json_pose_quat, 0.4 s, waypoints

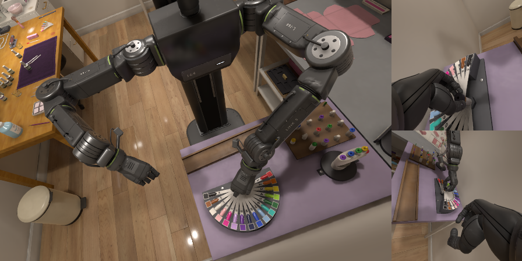R 419 -312 211, 0 0 -100, 65 76 0, 6, tips 15 26 91, 15 53 92, 5 37 62, -8 34 56, -18 33 50. L 525 -49 70, -1 2 -100, -58 81 2, 14, tips 13 -25 104, 20 -51 105, 5 -53 105, -8 -33 50, -17 -33 45. Base. Camera 684 -107 809, -51 -2 -86, 30 93 -20
{"right": {"position": [0.419, -0.312, 0.211], "rotation": [0.000, 0.347, 0.938, 0.001], "gripper": 0.006, "thumb": [0.015, 0.026, 0.091], "index": [0.015, 0.053, 0.092], "middle": [0.005, 0.037, 0.062], "ring": [-0.008, 0.034, 0.056], "little": [-0.018, 0.033, 0.050]}, "left": {"position": [0.525, -0.049, 0.070], "rotation": [0.001, 0.304, -0.953, -0.011], "gripper": 0.014, "thumb": [0.013, -0.025, 0.104], "index": [0.020, -0.051, 0.105], "middle": [0.005, -0.053, 0.105], "ring": [-0.008, -0.033, 0.050], "little": [-0.017, -0.033, 0.045]}, "base": [0.000, 0.000, 0.000]}

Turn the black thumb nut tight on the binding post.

{"right": {"position": [0.419, -0.311, 0.211], "ring": [-0.008, 0.034, 0.055], "little": [-0.018, 0.033, 0.049]}, "left": {"position": [0.528, -0.050, 0.070], "rotation": [-0.002, -0.040, -0.999, -0.003], "gripper": 0.000, "thumb": [0.013, -0.040, 0.100], "index": [0.018, -0.044, 0.103], "middle": [0.005, -0.044, 0.102], "ring": [-0.009, -0.034, 0.048], "little": [-0.017, -0.033, 0.044]}}
